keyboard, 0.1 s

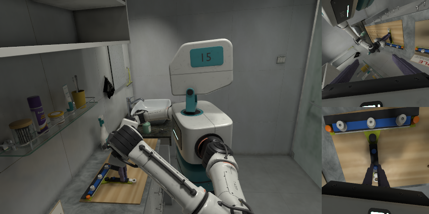R -258 724 910, 0 100 0, 39 0 92, 15. L -166 342 616, -28 48 83, -32 77 -55, 128. Base. Camera 765, -2 33 94, 100 7 0

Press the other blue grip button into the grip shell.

R> r5 x7
